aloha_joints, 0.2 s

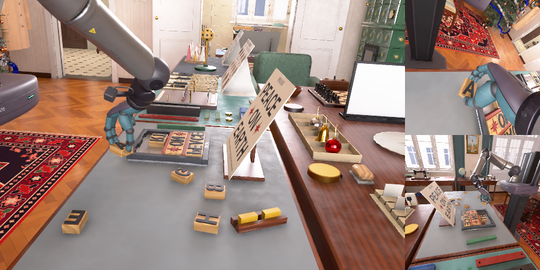R joints 35 64 56 105 -24 60 -114, 381 104 77, 0 0 -100, -80 60 0, 47, tips 15 15 124, 24 77 125, 6 77 125, -10 41 58, -22 41 52. Torso joints 728. Base. Camera 624 -710 434, -3 93 -36, 100 5 5
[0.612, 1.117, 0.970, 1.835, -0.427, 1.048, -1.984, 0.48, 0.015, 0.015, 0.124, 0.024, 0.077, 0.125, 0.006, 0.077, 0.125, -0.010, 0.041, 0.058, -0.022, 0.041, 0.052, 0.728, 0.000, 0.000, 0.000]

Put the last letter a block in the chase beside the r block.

[0.665, 1.079, 0.953, 1.913, -0.309, 0.761, -1.741, 0.33, 0.015, 0.027, 0.123, 0.023, 0.071, 0.125, 0.006, 0.072, 0.124, -0.010, 0.041, 0.057, -0.022, 0.042, 0.051, 0.728, 0.000, 0.000, 0.000]
